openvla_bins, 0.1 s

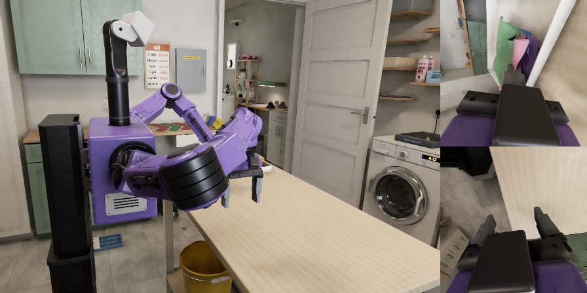R 57 147 835, -3 97 24, 91 -7 40, 85. L -80 103 1466, -34 37 87, 21 93 -31, 4. Base. Camera 1357, 2 -97 -24

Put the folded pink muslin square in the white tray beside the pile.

128 128 128 128 128 128 231 127 127 129 128 128 128 3 128 128 128
